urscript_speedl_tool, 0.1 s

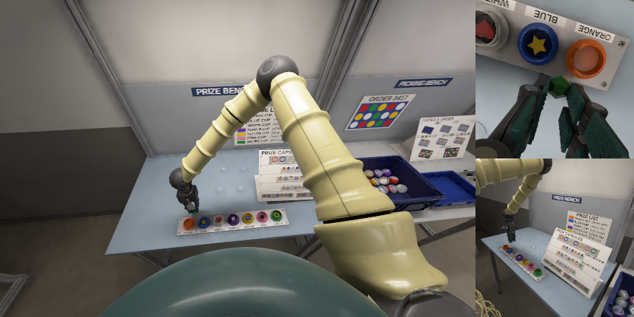R -220 730 379, 1 100 0, -100 1 -10, 23. Base. Camera 826, 0 71 70, 100 0 0

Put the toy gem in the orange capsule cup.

speedl(in_tool([0.082, 0.084, 0.052, 0.00, 0.00, 0.00]), a=5)
rq_move(209)
set_base([0.000, 0.000, 0.00])
